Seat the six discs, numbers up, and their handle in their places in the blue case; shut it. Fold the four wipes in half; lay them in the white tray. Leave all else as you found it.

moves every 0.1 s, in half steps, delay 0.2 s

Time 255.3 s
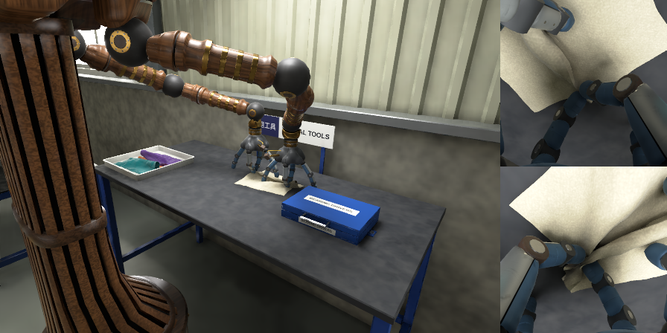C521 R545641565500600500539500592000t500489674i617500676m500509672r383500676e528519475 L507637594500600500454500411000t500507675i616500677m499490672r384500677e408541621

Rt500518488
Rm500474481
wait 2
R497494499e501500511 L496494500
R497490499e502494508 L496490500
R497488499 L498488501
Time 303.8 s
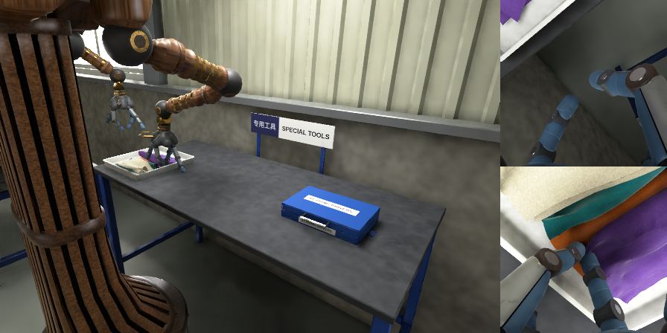C521 R392639619491599506552500586000t500489683i621500675m501507683r376500674e480532561 L323606679500600500452500413027t500523679i645500658m500477678r354500657e255469633

R498488496e496490506
R498490495
R496490491
R495492489
R494492492
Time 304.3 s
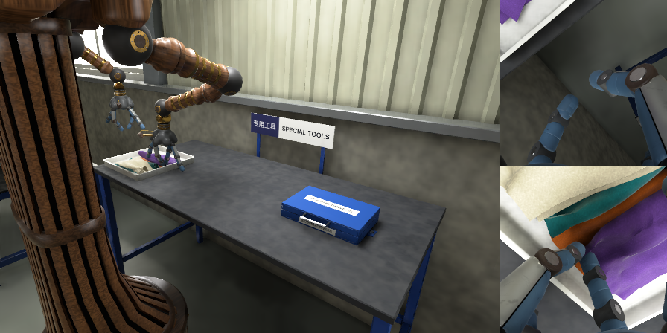C521 R392637619491599506552500586000t500489683i616500677m501507683r377500675e480530561 L323606679500600500452500413027t500523679i645500658m500477678r354500657e255469634

R494492492
R495492489
R496494491
hold
hold
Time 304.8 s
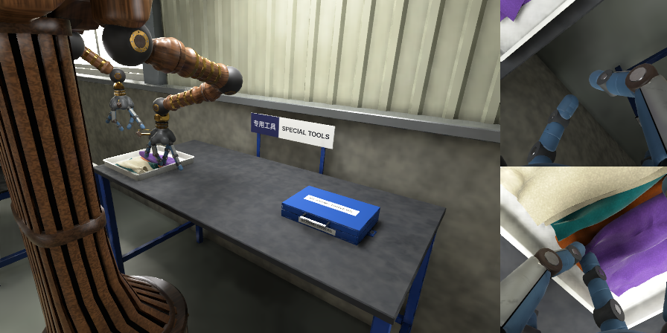C521 R390635617491599506552500586000t500489683i616500677m501507683r377500675e480530561 L323606679500600500452500413027t500523679i645500658m500477678r354500657e255469634

Rr494500497
R501496497t500530480i503500498m499461472
Rt500512490i515500491m499486490r488500492
R499494498t500492497i521500488m499508495r484500488
R499494498t500490497i522500486m499515497r488500491
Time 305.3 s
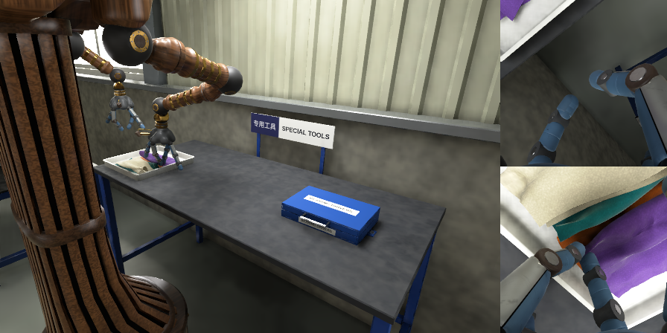C521 R390634617491599505552500586000t500489683i616500677m501507683r374500673e480530561 L323606679500600500452500413027t500523679i645500658m500477678r354500657e255469634

R499494498t500487498i518500487m499519497
R500494496m500515500r495500496
R499490494t500497500m500506501r495500496
R498488495t500501501i501500499m500500501r495500496
R497486493r495500495
